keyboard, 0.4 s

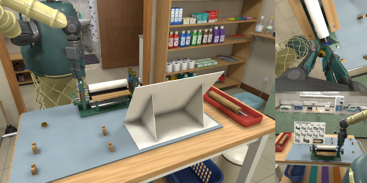R -298 371 904, 0 100 0, -26 0 -97, 20. Base. Camera 1439, 0 46 89, 100 0 0

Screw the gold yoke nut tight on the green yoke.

> r1 e48 x3
